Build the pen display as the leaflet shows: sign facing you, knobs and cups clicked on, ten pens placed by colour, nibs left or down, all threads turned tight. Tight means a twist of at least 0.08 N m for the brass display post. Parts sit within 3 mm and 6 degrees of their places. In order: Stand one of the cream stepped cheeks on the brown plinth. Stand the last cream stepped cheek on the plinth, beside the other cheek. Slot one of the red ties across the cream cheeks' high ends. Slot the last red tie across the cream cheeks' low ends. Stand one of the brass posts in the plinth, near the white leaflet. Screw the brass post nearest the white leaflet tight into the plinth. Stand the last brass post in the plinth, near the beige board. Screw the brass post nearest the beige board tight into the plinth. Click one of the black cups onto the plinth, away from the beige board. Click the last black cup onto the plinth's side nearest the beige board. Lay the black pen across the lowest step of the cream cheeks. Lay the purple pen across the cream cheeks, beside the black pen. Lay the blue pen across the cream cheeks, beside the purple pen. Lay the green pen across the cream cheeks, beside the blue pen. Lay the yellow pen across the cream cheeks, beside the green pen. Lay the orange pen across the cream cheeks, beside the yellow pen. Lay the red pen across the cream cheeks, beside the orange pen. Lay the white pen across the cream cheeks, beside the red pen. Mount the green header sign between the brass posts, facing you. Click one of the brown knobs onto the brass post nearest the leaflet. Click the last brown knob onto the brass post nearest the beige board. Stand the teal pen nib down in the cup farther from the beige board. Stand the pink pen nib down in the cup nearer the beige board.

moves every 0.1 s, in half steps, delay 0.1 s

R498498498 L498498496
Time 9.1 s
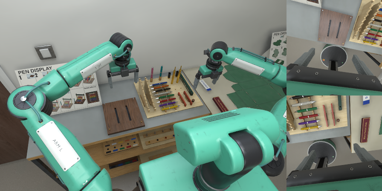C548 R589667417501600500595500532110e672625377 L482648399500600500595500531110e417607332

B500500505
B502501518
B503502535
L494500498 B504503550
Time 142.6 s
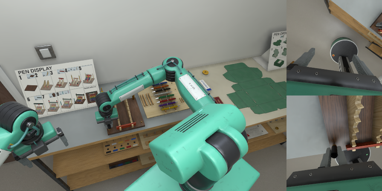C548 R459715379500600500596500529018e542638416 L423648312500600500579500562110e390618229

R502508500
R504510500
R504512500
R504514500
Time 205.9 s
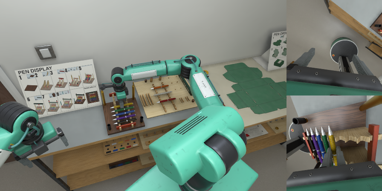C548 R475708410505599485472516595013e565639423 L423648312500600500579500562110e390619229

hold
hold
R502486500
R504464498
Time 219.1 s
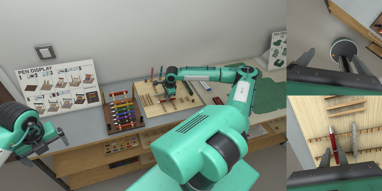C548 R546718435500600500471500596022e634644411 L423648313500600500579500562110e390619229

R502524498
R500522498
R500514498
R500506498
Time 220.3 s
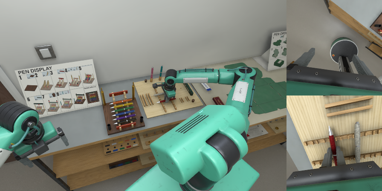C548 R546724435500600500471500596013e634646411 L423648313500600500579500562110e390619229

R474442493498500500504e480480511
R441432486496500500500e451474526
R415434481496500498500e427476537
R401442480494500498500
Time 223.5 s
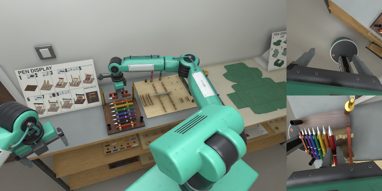C548 R471700420505599485472516595013e562637423 L423648312500600500579500562110e390619229

R502504498
R502506498e492496498
R502508498e494498498
R502508500
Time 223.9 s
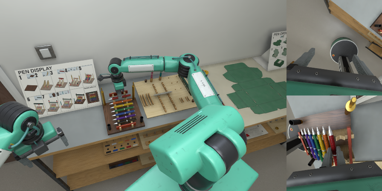C548 R471701420505599485471516594013e562637423 L423648312500600500579500562110e390619229

R502508500
hold
hold
hold
R502500500500500500510
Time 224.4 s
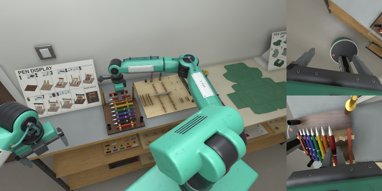C548 R471702420505599485471516594013e562637423 L423648312500600500579500562110e390619229

R502500500500500500505
hold
R502498498
R502484498
R502460500
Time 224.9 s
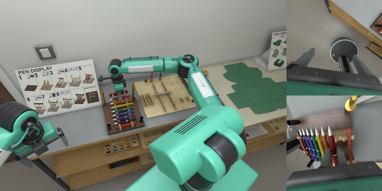C548 R471703420506599485471516594018e561638423 L423648312500600500579500562110e390619229

R512440504500514500500
R530430511502536500500
R547440518502556500504e554470506
R555462522504566500500e566476506
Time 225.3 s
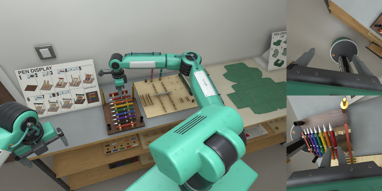C548 R474692421504599485482515597018e565633423 L423648312500600500579500562110e390619229

R559486524504572500500e570484503
R559500524502574500500
R559502524502574498500
R561506524502576498500
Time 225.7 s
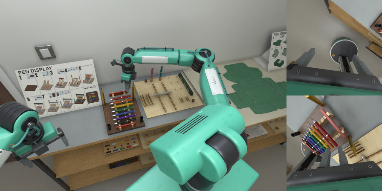C548 R484688426497599487525513596022e580629424 L423648312500600500579500562110e390619229

R561510524504576498500e562496496
R561514526504574498500e558494494
R559514524502574496500
R559518524500574496500
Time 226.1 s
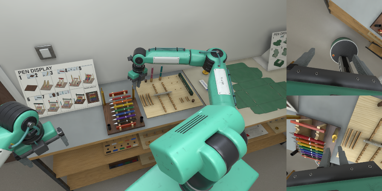C548 R497690432493600494576510564022e594628423 L423648312500600500579500562110e390619229

R559520524502574496500
R561520524502574496500
R563522524500574496500e544504490
R563524524500574496500e540506491
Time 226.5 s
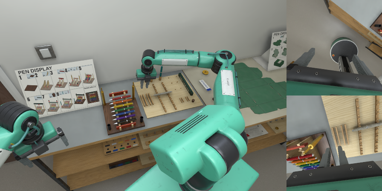C548 R510694438494600499599507515022e605630421 L423648313500600500579500562110e390619229

R561526524500574496500e536508491
R561530522500574496500e534512491
R561530522498574496500e538510489
R563532522498576496500
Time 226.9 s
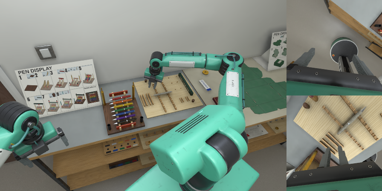C548 R522700443496600501592504462022e614632419 L423648313500600500579500562110e390619229

R561534522498574496500
R561538522498574496500
R557540520498568498500
R549542516498560498500
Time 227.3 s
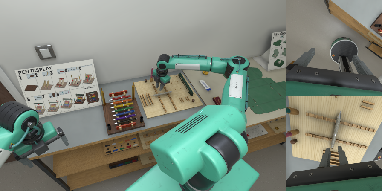C548 R535708448500600500559501419022e622635417 L423648313500600500579500562110e390619229

R537542513500544498500e512510496
R518536507500524500500e500502500
R508524502500510500500e496502502
R502510498e496504502
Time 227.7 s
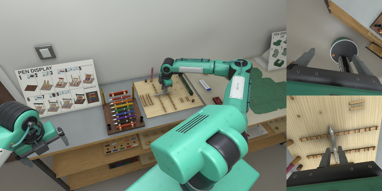C548 R543717451501600500530499405022e625638415 L423648313500600500579500562110e390619229

hold
hold
hold
hold
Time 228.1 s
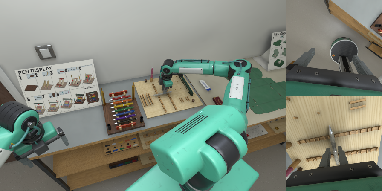C548 R543718451501600499529499404022e625638415 L423648313500600500579500562110e390619229

hold
R498498496
hold
hold
hold
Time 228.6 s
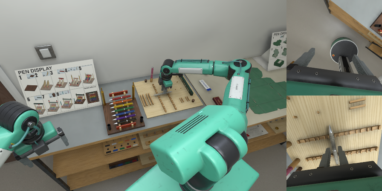C548 R542718451501600500529499404022e625638415 L423648313500600500579500562110e390619229

R502508500
R502520500
R500524498
R500520498
R502514498
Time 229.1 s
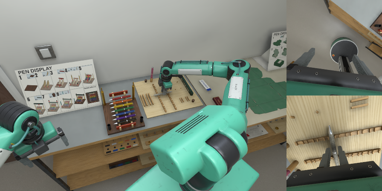C548 R543721451501600499529499404022e624639416 L423648313500600500579500562110e390619229

R502508498500498500487
hold
hold
hold
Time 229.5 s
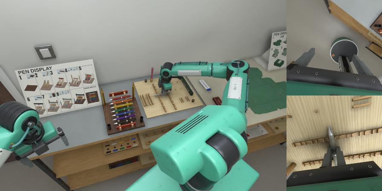C548 R543724451501600499529499404013e624640416 L423648313500600500579500562110e390619229

R500494500
R498472498500500500496
R496446496500496500504
R484420491500478500500
R467404485500458500500e484468505
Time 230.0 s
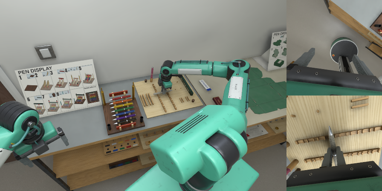C548 R542719451501600499530499405013e625639416 L423648313500600500579500562110e390619229

R449406480500440500500e466464511
R441420478500430500500e458466514
R439436478500424500500
R437442478500422500500
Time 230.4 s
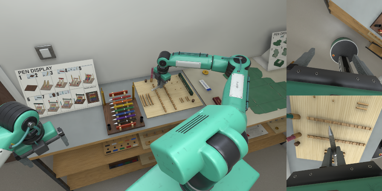C548 R535703448501600500559499420013e620632417 L423648313500600500579500562110e390619229

R439452476500424500500
R439458476500424500500
R439462476500424500500e444480512
R439466478500424500500e444478510
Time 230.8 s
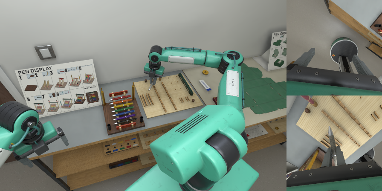C548 R520690443501600500595499470013e610629420 L423648313500600500579500562110e390619229

R439470478500424502500e442484510
R439474476500424502500e442492510
R439476478500422500500e440494508
R439480478500424500500e438492506
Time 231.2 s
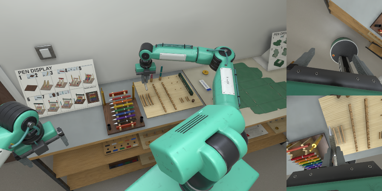C548 R507684439500600500597500525013e599625422 L423648313500600500579500562110e390619229

R439484478500424500500
R439488476500424502500
R441492476500424502500
R441494478500424502500e438500500
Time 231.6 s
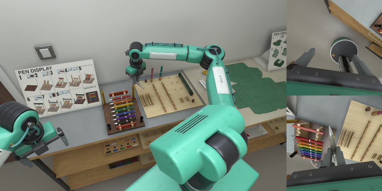C548 R494681434501600499569500573013e587624423 L423648312500600500579500562110e390619229

R439500478502424500500
R439508478502424500500
R439520476500422500500
R443532480500426502500e440522498
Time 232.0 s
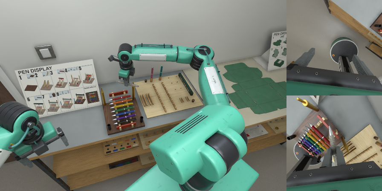C548 R481682429501600500520500598013e574625423 L423648312500600500579500562110e390619229

R455550484502440502500e450524498
R467560487502456502500e460532500
R484554493500476500500e476528499
R494540496e488524500
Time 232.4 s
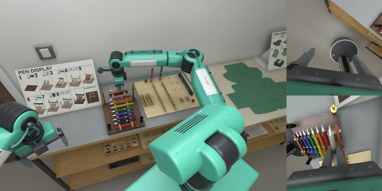C548 R471690426501600500479500598013e564630422 L423648312500600500579500562110e390619229

R502520498500498502500e496516502
Re496504500
hold
hold
